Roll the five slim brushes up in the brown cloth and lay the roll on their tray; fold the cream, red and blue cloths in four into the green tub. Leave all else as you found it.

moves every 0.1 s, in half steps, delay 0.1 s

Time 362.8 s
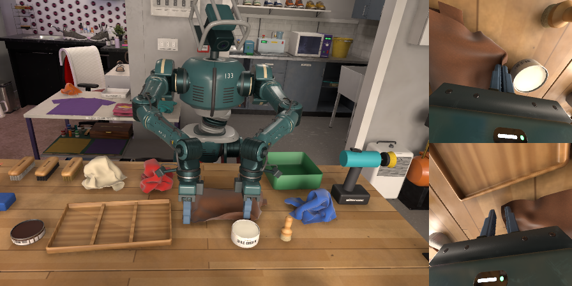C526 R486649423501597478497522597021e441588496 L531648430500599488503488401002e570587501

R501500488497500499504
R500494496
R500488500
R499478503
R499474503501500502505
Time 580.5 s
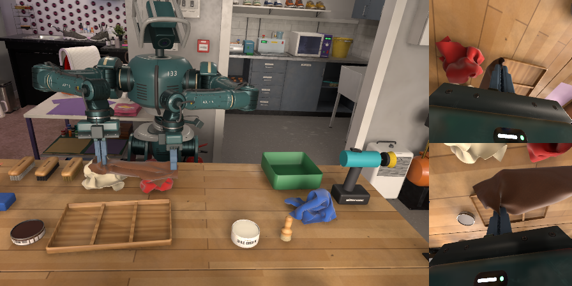C526 R420616444504598482598500521003e358566499 L471623454502600492520492402003e530576504

B500495500
B500495500
B500495500
B500495500
B500496500
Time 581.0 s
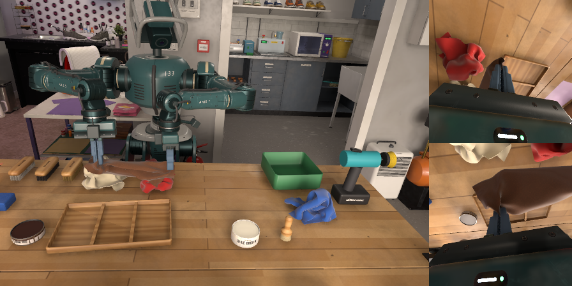C526 R417616443504598482598500521003e356566499 L469623454502600492520492402003e527576504

B500496500
B500496500
B500497500
B500497500
B500497500
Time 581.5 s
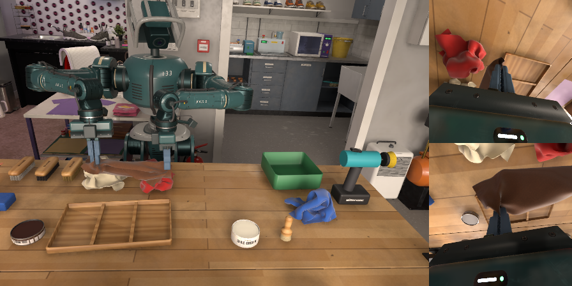C526 R415616443504598482598500521003e353566499 L466623454502600492520492402003e525576504

B500497500
hold
B500498500
hold
hold
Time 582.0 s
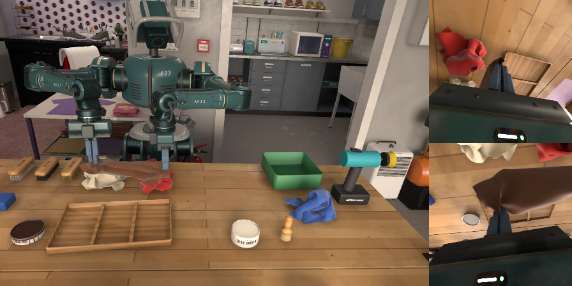C526 R414616443504598482598500521003e352566499 L465623454502600492520492402003e523576504

B500499500
hold
B500498500
B500493500
B500487500
